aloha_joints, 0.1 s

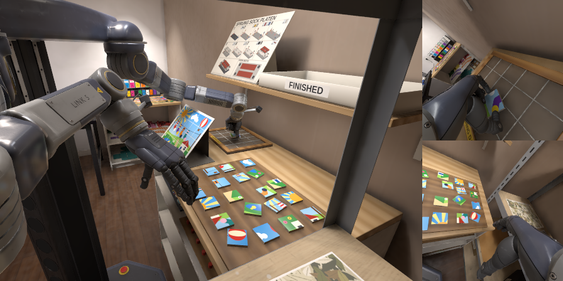R joints 32 77 -95 136 41 -103 98, 343 -80 175, 0 0 -100, 100 0 0, 96, tips 15 -12 123, 21 106 124, 4 106 125, -13 107 122, -28 104 102. L joints 78 65 -89 62 30 -85 101, 385 646 28, 0 -1 -100, 34 -94 0, 28, tips 16 -18 107, 16 -77 108, 6 -45 64, -10 -42 58, -22 -41 52. Torso joints 624. Base. Camera 535 -444 458, -23 89 -39, 97 26 1
[1.367, 1.131, -1.558, 1.087, 0.530, -1.480, 1.761, 0.30, 0.016, -0.018, 0.107, 0.016, -0.077, 0.108, 0.006, -0.045, 0.064, -0.010, -0.042, 0.058, -0.022, -0.041, 0.052, 0.553, 1.350, -1.665, 2.369, 0.708, -1.792, 1.712, 1.00, 0.015, -0.012, 0.123, 0.021, 0.106, 0.124, 0.004, 0.106, 0.125, -0.013, 0.107, 0.122, -0.028, 0.104, 0.102, 0.624, 0.000, 0.000, 0.000]

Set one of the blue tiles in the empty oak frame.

[1.375, 1.148, -1.511, 0.962, 0.554, -1.512, 1.806, 0.14, 0.017, -0.022, 0.106, 0.017, -0.072, 0.106, 0.006, -0.045, 0.064, -0.010, -0.042, 0.057, -0.021, -0.040, 0.053, 0.555, 1.349, -1.667, 2.368, 0.706, -1.789, 1.711, 1.00, 0.015, -0.012, 0.123, 0.021, 0.106, 0.124, 0.004, 0.106, 0.125, -0.013, 0.107, 0.122, -0.028, 0.104, 0.102, 0.624, 0.000, 0.000, 0.000]
